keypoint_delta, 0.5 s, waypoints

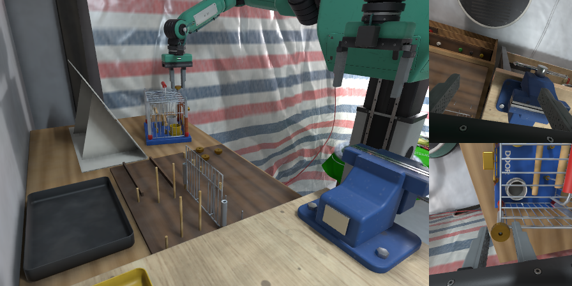R -142 218 1109, 0 100 0, -90 0 -44, 32. L 313 104 568, 0 100 0, 59 0 -81, 110. Base. Camera 387, 1 39 92, 100 -2 0

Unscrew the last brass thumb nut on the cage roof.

R500500500492499443508499558 L500500500500500500500500500 B500500500
